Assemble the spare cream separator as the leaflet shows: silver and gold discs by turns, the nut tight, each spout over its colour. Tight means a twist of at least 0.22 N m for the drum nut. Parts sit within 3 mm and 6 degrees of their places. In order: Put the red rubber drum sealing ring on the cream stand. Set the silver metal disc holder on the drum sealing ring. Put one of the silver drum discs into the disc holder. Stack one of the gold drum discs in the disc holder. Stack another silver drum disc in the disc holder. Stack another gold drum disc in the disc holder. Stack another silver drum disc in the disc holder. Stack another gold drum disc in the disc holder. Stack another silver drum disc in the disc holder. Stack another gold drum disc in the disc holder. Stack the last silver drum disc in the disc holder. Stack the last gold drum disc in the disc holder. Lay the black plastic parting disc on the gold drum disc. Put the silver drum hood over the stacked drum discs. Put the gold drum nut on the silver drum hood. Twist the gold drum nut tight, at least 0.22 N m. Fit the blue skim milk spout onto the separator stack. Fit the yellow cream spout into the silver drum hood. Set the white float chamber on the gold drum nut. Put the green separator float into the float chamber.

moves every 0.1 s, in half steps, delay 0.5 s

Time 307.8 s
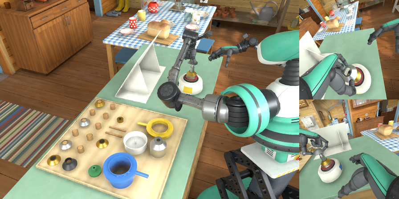C539 R603681563444565449431497572096t515488623i521606624m504606625r487607622l472604602e705677514 L562671543527595487516482403031t516484609i515421609m506455563r490457556l478458551e524659455

hold
hold
L500502498500502502500e496494496
L502506498502502504500
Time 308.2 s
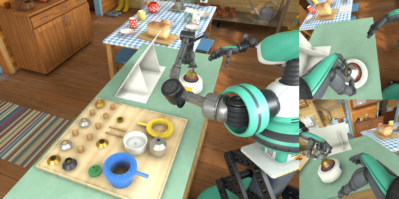C539 R603681563444565449431497572096t515488623i521606624m504606625r487607622l472604602e705677514 L563677543530590470515464408031t516484609i515421609m506455563r490457556l478458551e528659460

L502506498
L500508498500500502500
L500506500
L500506500
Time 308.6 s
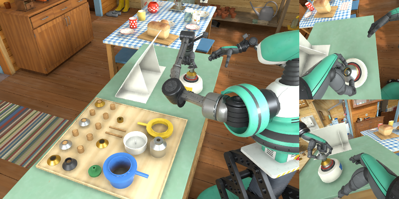C539 R603681563444565449431497572096t515488623i521606624m504606625r487607622l472604602e705677514 L563678543531590469516463409031t516484609i515421609m506455563r490457556l478458551e529659461

L502504498504500500500
L500504496508500501500
L500502494516500503500
L502502496520500503500
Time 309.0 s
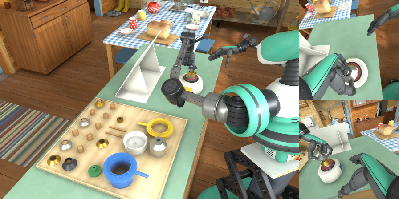C539 R603681563444565449431497572096t515488623i521606624m504606625r487607622l472604602e705677514 L562679542528591469516463408031t516484609i515421609m506455563r490457556l478458551e528659460

L502504496524500504500
L500504498524500504500
L500504498522500503500
L500504498518500503500
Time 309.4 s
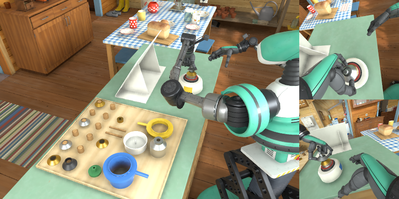C539 R603681563444565449431497572096t515488623i521606624m504606625r487607622l472604602e705677514 L563680542528592472516467407031t516484609i515421609m506455563r490457556l478458551e527660459

L502506500514500503500
L502506500512500501500
hold
hold
